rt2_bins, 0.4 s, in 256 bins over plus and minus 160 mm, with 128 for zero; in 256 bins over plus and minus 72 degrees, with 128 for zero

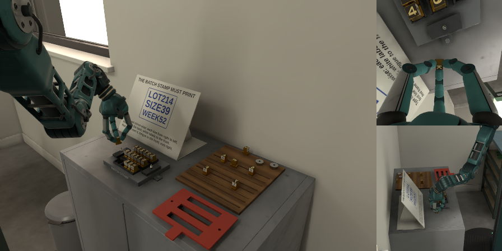R 365 381 946, 1 0 -100, -83 56 0, 13, tips 0 -16 153, 14 8 153, -10 6 151. Base. Camera 89 -520 1426, 49 76 -43, 84 -54 0

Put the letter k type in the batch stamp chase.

0 112 65 152 120 123 149 255 128 128 128 128 128 128 128 128 128 128 128 128
